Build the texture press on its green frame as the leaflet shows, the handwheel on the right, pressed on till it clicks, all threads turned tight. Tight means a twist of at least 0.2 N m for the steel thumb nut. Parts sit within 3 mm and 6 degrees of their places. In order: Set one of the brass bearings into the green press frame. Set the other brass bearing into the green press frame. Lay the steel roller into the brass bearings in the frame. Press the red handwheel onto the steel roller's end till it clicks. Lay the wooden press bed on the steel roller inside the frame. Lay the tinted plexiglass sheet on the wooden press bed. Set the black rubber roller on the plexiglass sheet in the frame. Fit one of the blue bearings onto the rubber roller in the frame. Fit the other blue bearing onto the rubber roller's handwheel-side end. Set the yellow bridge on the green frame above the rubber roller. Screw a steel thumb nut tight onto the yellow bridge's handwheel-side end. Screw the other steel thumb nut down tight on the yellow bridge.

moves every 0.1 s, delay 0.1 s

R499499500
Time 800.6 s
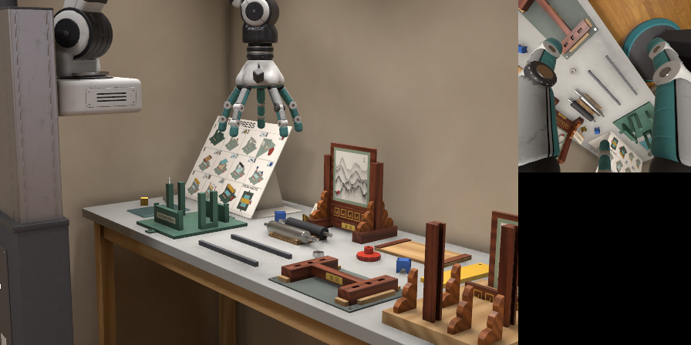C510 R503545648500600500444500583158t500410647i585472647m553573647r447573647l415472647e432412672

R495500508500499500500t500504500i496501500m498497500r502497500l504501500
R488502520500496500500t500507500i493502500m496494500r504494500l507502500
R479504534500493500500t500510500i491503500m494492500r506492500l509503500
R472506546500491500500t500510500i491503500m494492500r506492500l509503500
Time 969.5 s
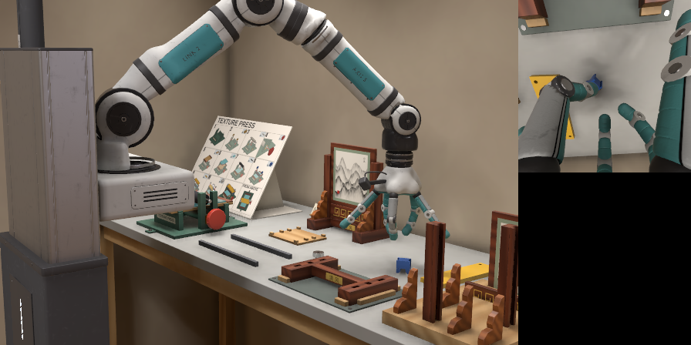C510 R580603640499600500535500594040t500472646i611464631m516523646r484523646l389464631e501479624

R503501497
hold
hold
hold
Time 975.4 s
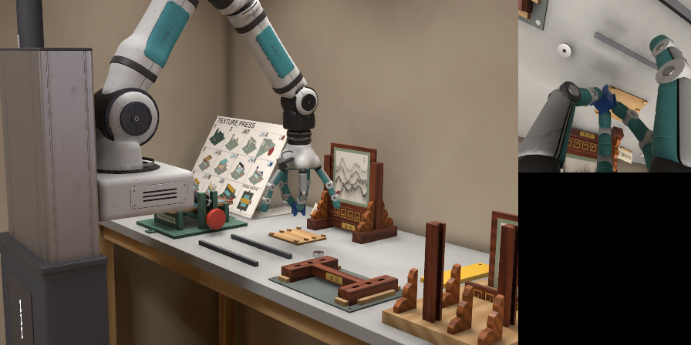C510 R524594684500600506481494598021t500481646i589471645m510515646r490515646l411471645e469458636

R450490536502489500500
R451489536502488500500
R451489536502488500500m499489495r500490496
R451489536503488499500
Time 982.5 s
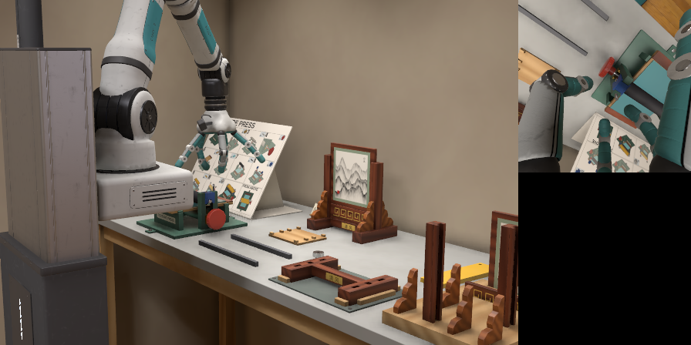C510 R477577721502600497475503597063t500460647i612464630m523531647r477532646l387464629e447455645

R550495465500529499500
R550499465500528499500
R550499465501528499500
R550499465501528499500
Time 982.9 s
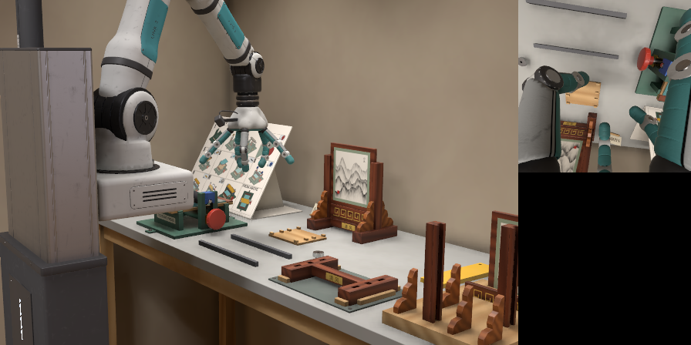C510 R498575707501600497521502598075t500454647i612464630m527537647r473537646l387464629e452453639

R550499465501528499500
R550499465500528499500
R550499465500527499500
R550499465500527499500
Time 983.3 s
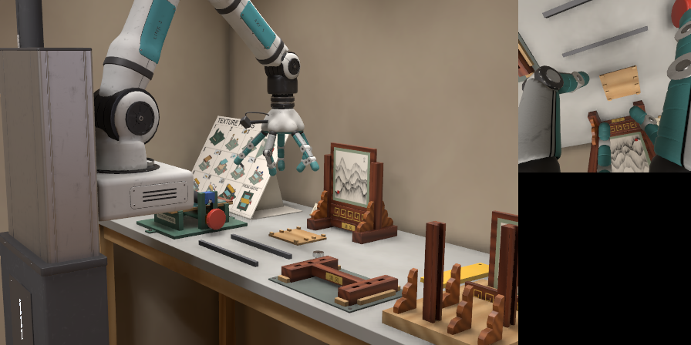C510 R520575692501600498559501581076t500454647i612464630m527537647r473537646l387464629e459454635

R550499465500528499500
R550500465500528499500
R550502465501528499500
R550504465501528499500
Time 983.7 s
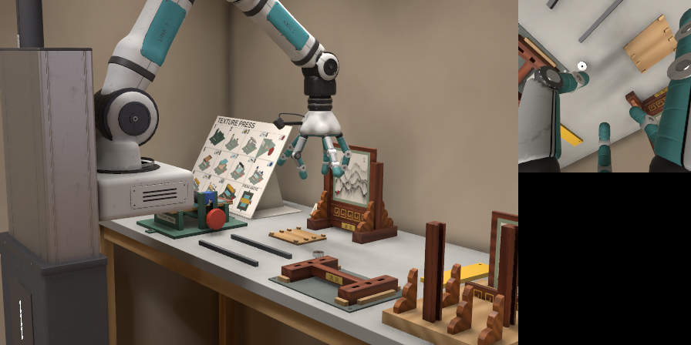C510 R541575677500600498587501550076t500454647i612464630m527537647r473537646l387464629e469457632

R549507465500528499500
R549510466500528499500
R549513466500528499500
R548516466500528499500
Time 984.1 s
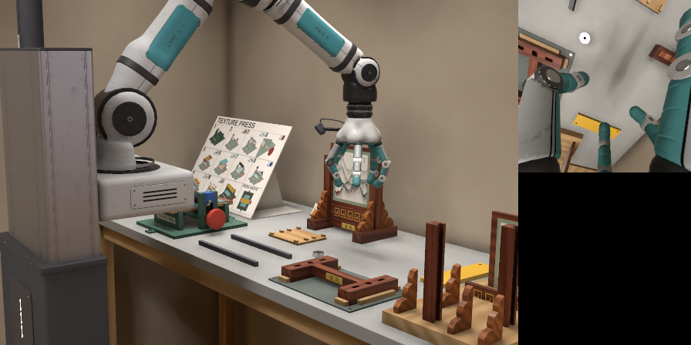C510 R563578662500600499600500509076t500454647i612464630m527537647r473537646l387464629e482463630

R546519467500528499500
R545522468500528499500
R545524469500528499500
R545525469500528499500
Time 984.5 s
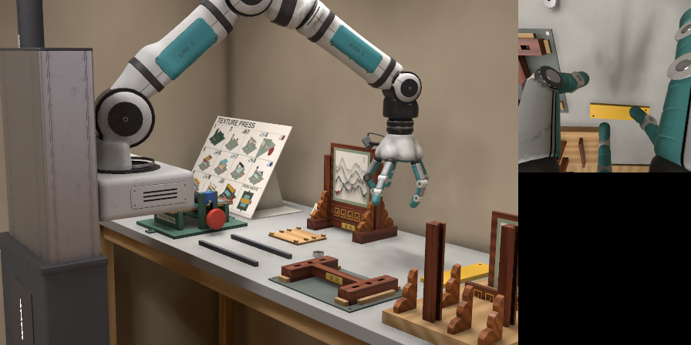C510 R583587648500600499595500467076t500454647i612464630m527537647r473537646l387464629e497475626

R545524469501528499500
R544524469501527499500
R542523471500525499500
R533518478500520499500
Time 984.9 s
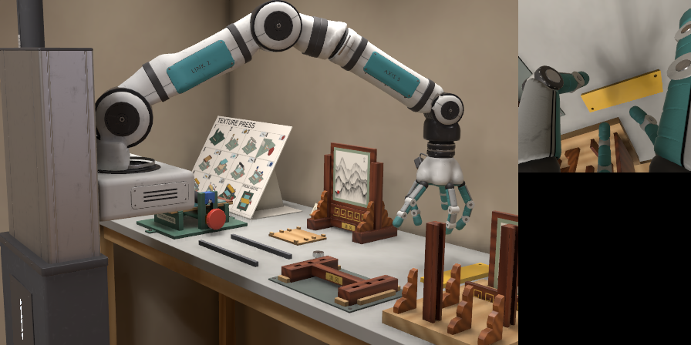C510 R603597634499600500573501432076t500454647i612464630m527537647r473537646l387464629e511493621

R522512485500514499500
R510505493500507499500
R502501498
hold
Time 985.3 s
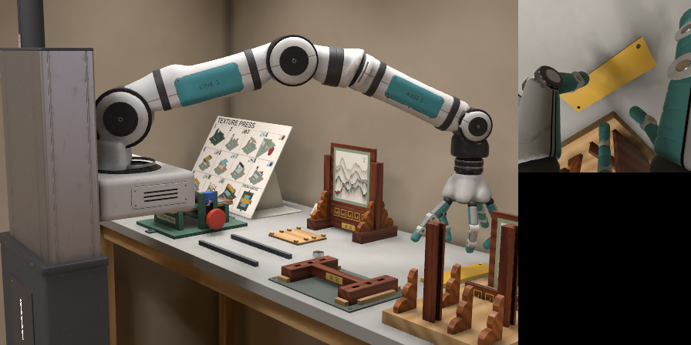C510 R614604627500600500556500417076t500454647i612464630m527537647r473537646l387464629e518507618

hold
hold
hold
R499498501
R498498501
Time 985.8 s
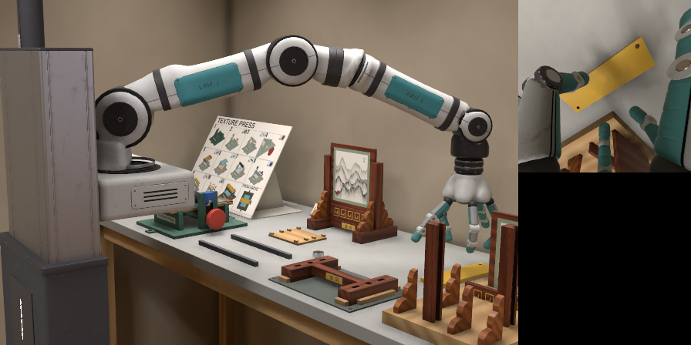C510 R614604627500600500556500417076t500454647i612464630m527537647r473537646l387464629e518507618

hold
hold
hold
R499513500
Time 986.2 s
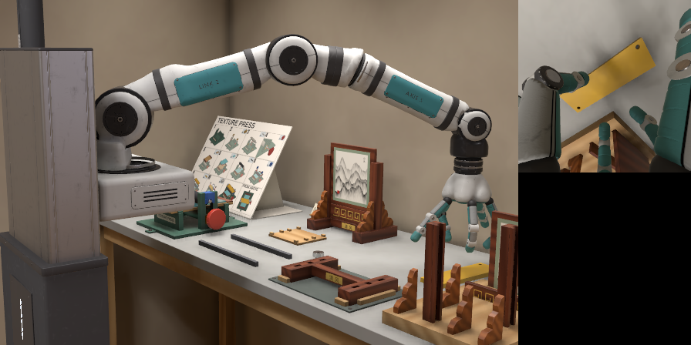C510 R613604627500600500556500417076t500454647i612464630m527537647r473537646l387464629e517507618

R499527499500501500500
R499535499
R500533499
R499525500
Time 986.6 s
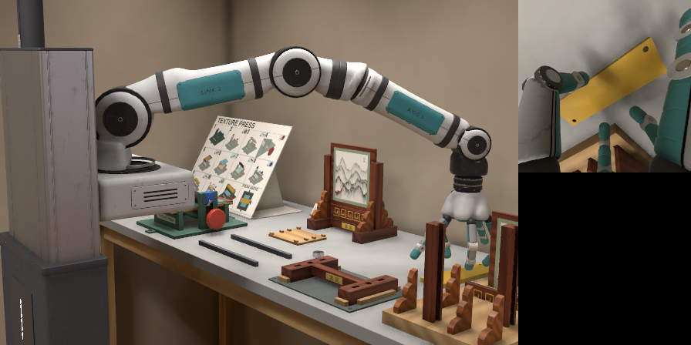C510 R614615627500600500555500417076t500454647i612464630m527537647r473537646l387464629e519513618

R498516500
R499506500
R499501500
hold
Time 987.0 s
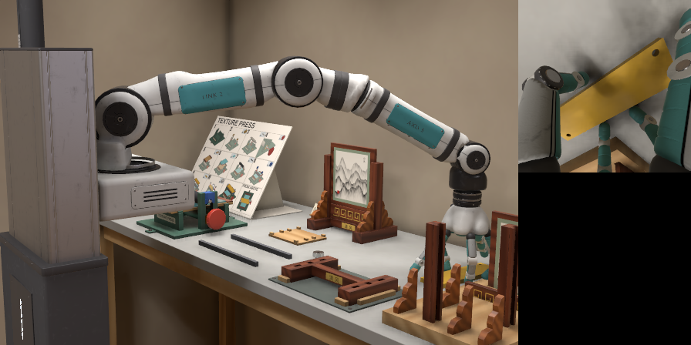C510 R614621627500600500555500417075t500454647i612464630m526537646r473537646l387464629e520518618

hold
Rt500504500m498497500r502498500
Rt500505500m498496500r503497500
Rt500505500
Rt500505500m498496500r502497500
Rt500505500m497496500r502497500
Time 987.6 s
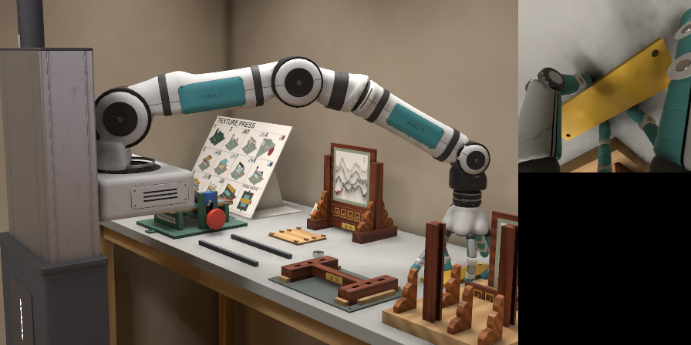C510 R614621627500600500555500417069t500459647i612464630m525535646r475534646l387464629e520518618

Rt500505500r502497500
Rt500501500m499499500r500499500
Rt500511496i498501502m495493497r505493497l502500502
Rt500522491i494502505m489484494r511485494l503501503
Rt500529486m485479490r515479490l506502505
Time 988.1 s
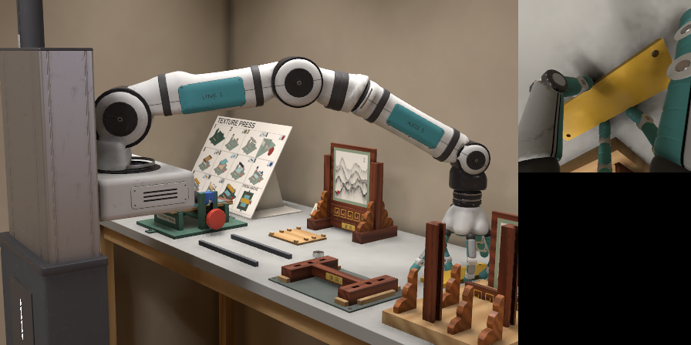C510 R614621627500600500555500417062t500462646i611464630m523532646r477532646l388464630e520518618

Ri494502505l506502505
Rt500529486i494502505m486479490r512479491l506502505
Ri494502505m487479490l506502505
Ri494502504l506502504
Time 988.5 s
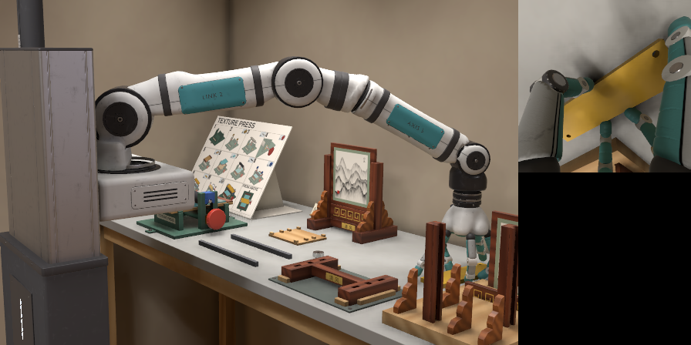C510 R614621627500600500555500417059t500464646i604466637m521531646r480531645l395466635e520518618

Ri494502504l506502504
R499498499i494502504m488478490l506502504
R499493499i493502504r511478490l507502504
R499486500
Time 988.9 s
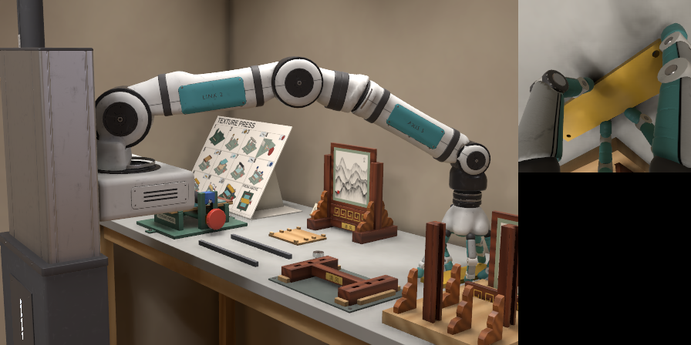C510 R614621627500600500555500417059t500464646i600468640m521531646r480531646l400467639e520518618

R499479500i495501503l507502504
R499476500i494502504r510478490l507502504
R499476500
R499481500i495502503m489478490l507503504
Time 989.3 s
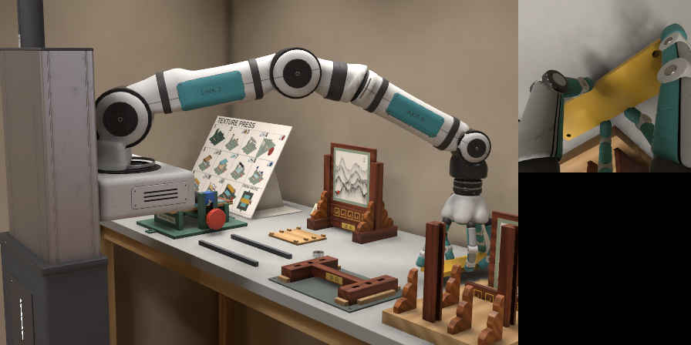C510 R614612627500600500555500417059t500464646i599468640m521531646r479531645l403468640e519512618

R498490500
hold
hold
R489492508500497500500
